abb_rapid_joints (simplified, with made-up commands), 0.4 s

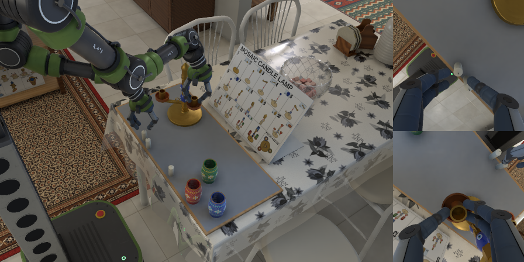R joints -27 28 54 -34 -79 -108, 578 -23 945, -19 -2 -98, -74 66 12, 22, tips 0 -23 146, 12 16 147, -12 17 147. L joints -30 -12 89 15 -39 156, 380 27 857, 1 0 -100, 70 -71 0, 29, tips 0 23 146, 12 -23 147, -12 -23 147. Torso joints 825. Base. Camera -29 -922 1892, 40 57 -72, 84 -54 3
T_ROB_R: MoveAbsJ [-27.2,28.4,54.4,-34.0,-78.7,-108.4], v10, fine, tool0;
T_ROB_R: g_MoveTo 22.1;
T_ROB_R: Set_thumb [0.0,-22.8,145.8];
T_ROB_R: Set_index [11.5,16.3,147.2];
T_ROB_R: Set_middle [-11.5,16.7,146.9];
T_ROB_L: MoveAbsJ [-30.3,-11.8,89.2,15.2,-39.0,156.2], v10, fine, tool0;
T_ROB_L: g_MoveTo 28.8;
T_ROB_L: Set_thumb [0.0,23.3,145.6];
T_ROB_L: Set_index [11.5,-22.6,146.9];
T_ROB_L: Set_middle [-11.5,-22.6,146.8];
Set_torso [824.9];
Set_base [0.0,0.0,0.0];

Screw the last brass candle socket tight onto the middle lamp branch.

T_ROB_R: MoveAbsJ [-25.5,34.6,43.8,-31.0,-92.0,-80.0], v150, fine, tool0;
T_ROB_R: g_MoveTo 2.2;
T_ROB_R: Set_thumb [0.0,-0.7,136.7];
T_ROB_R: Set_index [11.5,1.0,140.5];
T_ROB_R: Set_middle [-11.5,2.1,140.3];
T_ROB_L: MoveAbsJ [-30.2,-11.8,89.2,15.3,-39.0,156.1], v10, fine, tool0;
T_ROB_L: g_MoveTo 29.0;
T_ROB_L: Set_thumb [0.0,23.1,145.7];
T_ROB_L: Set_index [11.5,-22.5,147.0];
T_ROB_L: Set_middle [-11.5,-22.0,147.2];
